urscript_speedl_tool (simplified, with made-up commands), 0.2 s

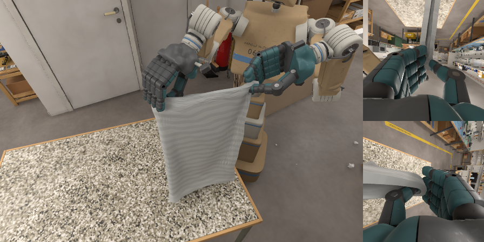R -85 431 488, -56 63 -54, -60 -75 -26, 0, tips 0 -18 181, 43 7 184, 14 7 184, -14 7 184, -43 7 184. L 217 417 544, -90 40 -15, 20 10 -97, 0, tips 0 24 180, 43 -2 183, 14 -2 183, -14 -2 183, -43 -2 183. Camera 1049, -2 74 68, 100 3 0

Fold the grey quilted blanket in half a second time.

right: speedl(in_tool([0.000, 0.000, 0.000, 0.00, 0.00, 0.00]), a=5)
right: rq_move(255)
right: set_thumb([0.000, 0.000, 0.000])
right: set_index([0.000, 0.000, 0.000])
right: set_middle([0.000, 0.000, 0.000])
right: set_ring([0.000, 0.000, 0.000])
right: set_little([0.000, 0.000, 0.000])
left: speedl(in_tool([0.000, 0.000, 0.000, 0.00, 0.00, 0.00]), a=5)
left: rq_move(255)
left: set_thumb([0.000, 0.000, 0.000])
left: set_index([0.000, 0.000, 0.000])
left: set_middle([0.000, 0.000, 0.000])
left: set_ring([0.000, 0.000, 0.000])
left: set_little([0.000, 0.000, 0.000])
